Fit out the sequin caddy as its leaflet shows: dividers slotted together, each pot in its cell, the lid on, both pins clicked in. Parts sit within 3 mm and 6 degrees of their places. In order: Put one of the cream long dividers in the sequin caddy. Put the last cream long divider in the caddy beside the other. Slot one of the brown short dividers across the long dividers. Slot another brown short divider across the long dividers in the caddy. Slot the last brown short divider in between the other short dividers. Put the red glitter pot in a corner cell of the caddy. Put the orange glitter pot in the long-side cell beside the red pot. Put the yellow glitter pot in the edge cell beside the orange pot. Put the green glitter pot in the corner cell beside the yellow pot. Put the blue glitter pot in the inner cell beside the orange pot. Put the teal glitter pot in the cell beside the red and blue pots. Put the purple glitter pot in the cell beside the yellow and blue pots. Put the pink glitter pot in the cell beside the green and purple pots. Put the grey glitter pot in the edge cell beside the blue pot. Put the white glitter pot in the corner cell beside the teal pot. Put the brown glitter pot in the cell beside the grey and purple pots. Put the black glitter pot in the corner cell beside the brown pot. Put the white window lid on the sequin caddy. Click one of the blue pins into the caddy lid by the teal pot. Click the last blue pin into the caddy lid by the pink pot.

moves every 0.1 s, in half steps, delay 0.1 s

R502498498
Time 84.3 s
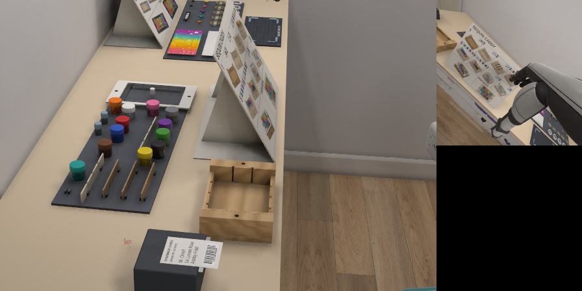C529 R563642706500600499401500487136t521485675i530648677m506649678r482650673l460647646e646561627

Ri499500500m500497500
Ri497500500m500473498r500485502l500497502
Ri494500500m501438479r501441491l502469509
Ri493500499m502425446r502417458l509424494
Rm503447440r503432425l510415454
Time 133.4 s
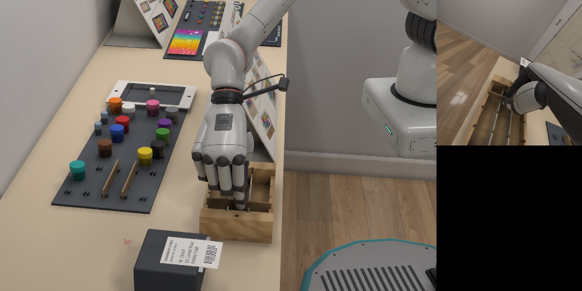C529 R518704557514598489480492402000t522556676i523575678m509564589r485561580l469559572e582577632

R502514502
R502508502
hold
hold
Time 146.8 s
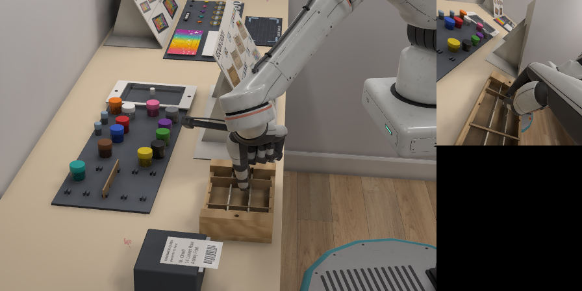C529 R521703577502600509521491597000t522557676i524575678m509564589r486561579l469560572e583595604

hold
hold
R502506502
R502514502
R502514502
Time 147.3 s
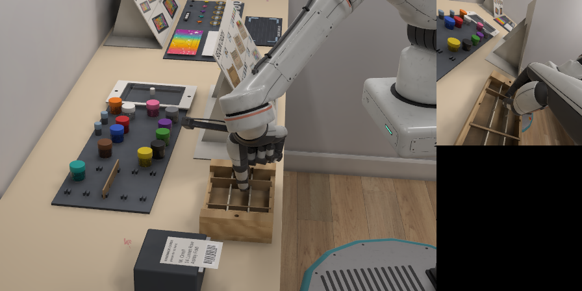C529 R521705577502600509521491597000t522557676i524575678m509564589r486561579l469560572e583595604

R502510500
hold
hold
hold
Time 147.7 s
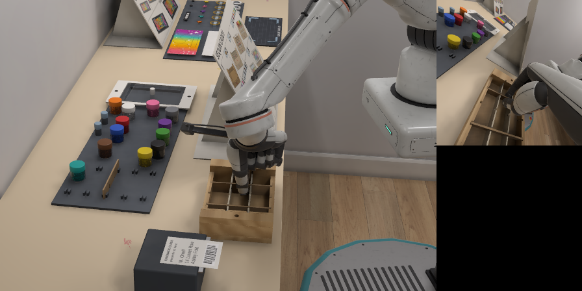C529 R521707577502600509521491597000t522557676i524575678m509564589r486561579l469560572e582597604

R500498502t502507498i501492497
Rt500501500i500499500
Rt500499500i500501500
R502496502t500499500i500501500
R502486502t500498500i500502500
R502474502t501497500i500503500
R498460502500498500500t500495500i499507499m500497504r500498505l501498505
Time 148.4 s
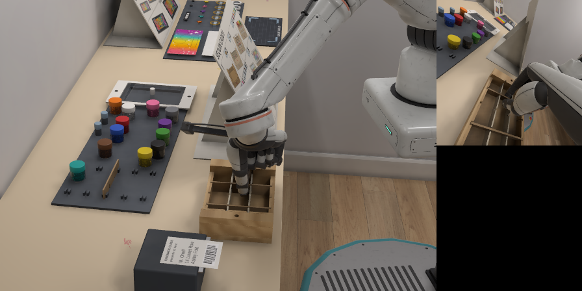C529 R521706577502600509521491597000t522554676i524578679m509564589r486561579l469560572e582596604

R494452504500494500500m500499505l500498504
R478456505500486502500i499504500m500499510r500496506l501497508
R464472507500476502500m500501507r500499507l500499505
R452486510502468504500m500500504r500499506l500500504
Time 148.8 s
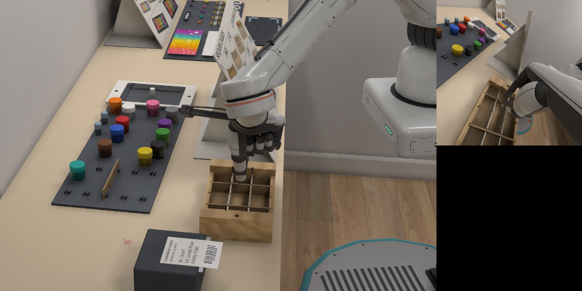C529 R519697577501600508515492598002t522550676i523584678m509562595r486558585l469557577e584592606

R446494510500464506500m499500503r500501505l501500502
R442498510500462506500i500499500m499500503r500500503l501500502
R442500510500462504500m500500503r500500503l501500502
R442498510498462506500m500500503l500500502
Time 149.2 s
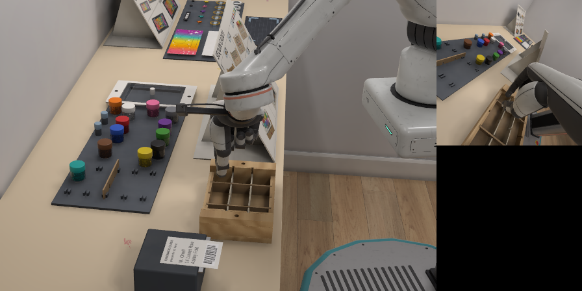C529 R507695579497600508490491599002t522550676i523584678m509562601r486557592l469556582e584590608

R442498512498462506500l500499502
R442498512498462506500m500500502
R442498512498462506500l501499501
R442496512496462506500
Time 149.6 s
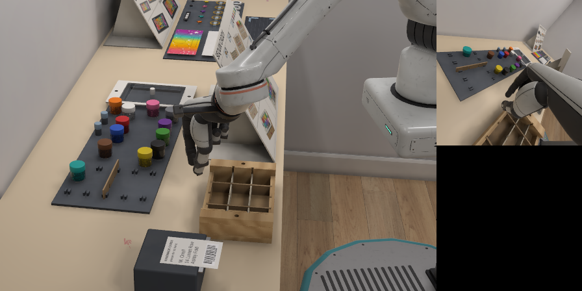C529 R494696581493600506462492592002t522550676i523583678m509562604r486557594l469556584e584588611

R442498512496462506500
R442498512496462506500
R440498512496462506500
R440498512496462504500
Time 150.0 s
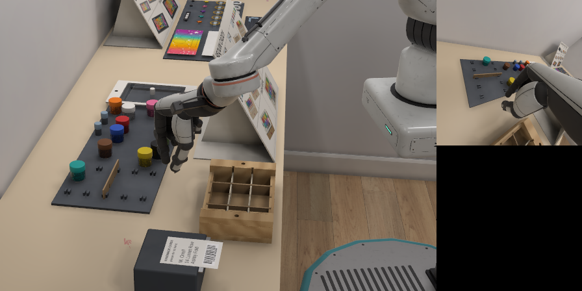C529 R481696583489599502438492578002t522550676i523583678m509562605r486557594l470555585e583584616

R442498512496462504500
R442496512494462504500
R441498514494462504500
R441498514494462504500
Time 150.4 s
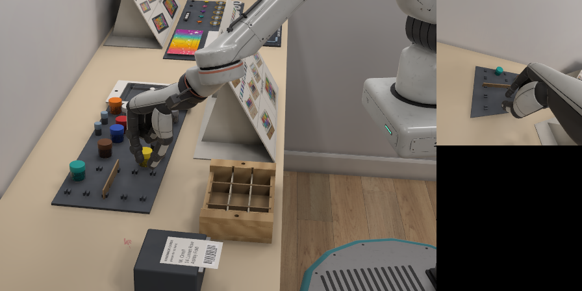C529 R467696585488599496418493557002t522550676i523583678m509562605r486557594l470555585e580583622

R440498512494464504500
R444498510494466504500
R452500510494470504500
R468500509496480504500
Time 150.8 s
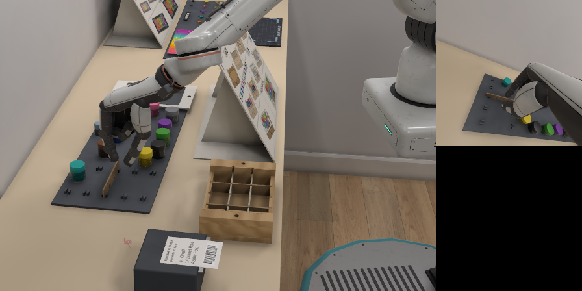C529 R454696587489599491406493533002t522550676i523583678m509562605r486557594l470555585e575585628

R484500507496490502500
R494500504496496502500
R496500504498498502500
hold
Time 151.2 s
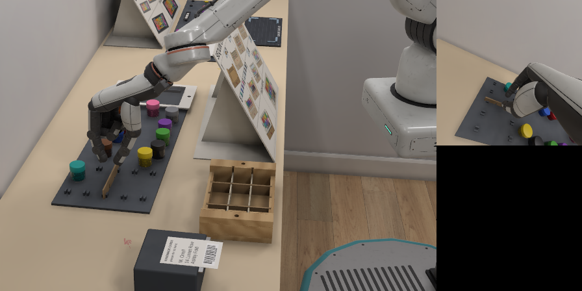C529 R450697588489599487403493523002t522550676i523583678m509562605r486557594l470555585e573586630

hold
hold
hold
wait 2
R502510500
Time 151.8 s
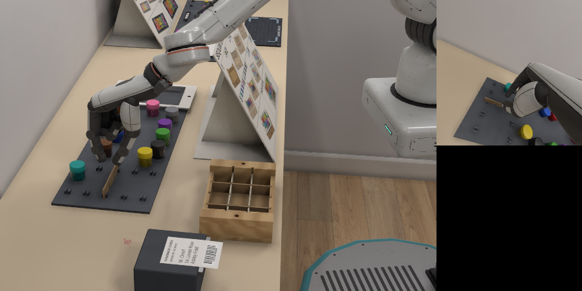C529 R449697588489599487403492523002t522550676i523583678m509562605r486557594l470555585e573586630

R502524500
R502540500
R500544500
R500536502
